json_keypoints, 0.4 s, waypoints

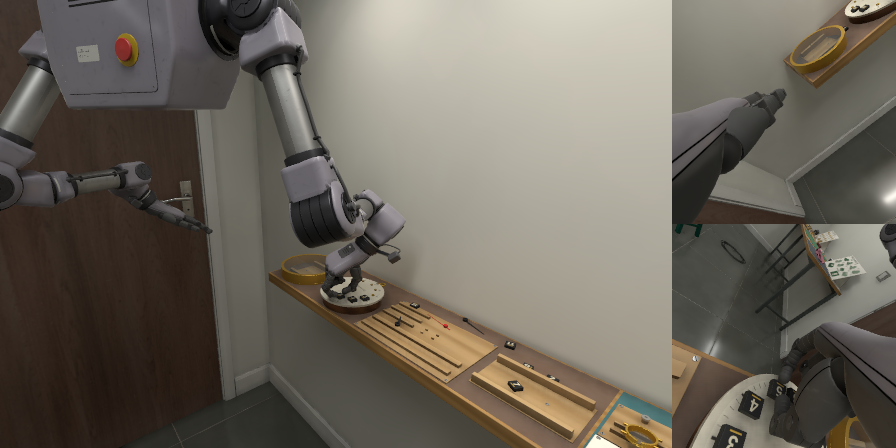R 241 -279 35, 12 20 -97, -66 75 7, 6, tips 15 31 108, 22 58 110, 5 45 63, -12 43 56, -28 40 51. L 241 239 108, 0 0 -100, -82 57 0, 29, tips 56 -104 75, 30 -143 96, 5 -153 102, -20 -145 97, -44 -123 85. Base. Camera -555 -583 466, 90 35 -28, 36 -93 0
{"right": {"points": [226.0, -302.3, 151.7, 249.3, -288.2, 34.1, 232.2, -269.0, 35.8], "thumb": [15.1, 30.8, 108.5], "index": [21.8, 57.6, 109.8], "middle": [5.0, 45.3, 62.8], "ring": [-11.8, 42.7, 55.7], "little": [-27.7, 40.1, 51.0]}, "left": {"points": [240.3, 238.8, 227.9, 220.6, 252.6, 107.8, 261.2, 224.6, 108.0], "thumb": [55.6, -103.8, 74.6], "index": [30.3, -142.9, 96.4], "middle": [5.0, -153.4, 102.4], "ring": [-20.1, -144.7, 97.2], "little": [-44.4, -122.5, 85.1]}, "base": [0.0, 0.0, 0.000]}

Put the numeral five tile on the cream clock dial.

{"right": {"points": [225.4, -300.1, 148.7, 247.0, -286.1, 31.0, 233.9, -271.1, 32.1], "thumb": [17.0, 39.4, 105.0], "index": [21.8, 49.5, 105.5], "middle": [5.0, 44.5, 63.6], "ring": [-11.6, 42.7, 55.7], "little": [-27.6, 40.2, 51.0]}, "left": {"points": [240.5, 239.1, 228.0, 221.0, 252.7, 107.9, 261.2, 225.0, 108.1], "thumb": [55.4, -103.9, 74.6], "index": [30.0, -142.8, 96.6], "middle": [5.0, -152.9, 102.9], "ring": [-20.1, -144.6, 97.3], "little": [-44.2, -122.8, 85.3]}, "base": [0.0, 0.1, 0.000]}
